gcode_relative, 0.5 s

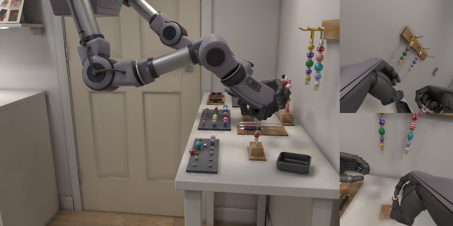R 571 -293 106, 5 43 -90, 97 -24 -6, 4, tips 16 32 108, 22 59 110, 5 43 68, -12 41 61, -27 39 55. L 619 -186 142, 0 -98 -19, -95 6 -29, 21, tips 15 -29 125, 22 -65 126, 5 -65 125, -12 -65 122, -32 -65 109. Base. Camera 481 -1140 338, -17 95 -25, 99 17 -2

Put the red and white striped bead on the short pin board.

T1 G91 G1 X-31.8 Y-21.1 Z62.0 A0.1 B0.2 C0.9 S0.0
T2 G91 G1 X0.0 Y0.0 Z0.0 A0.0 B0.0 C0.0 S20.4
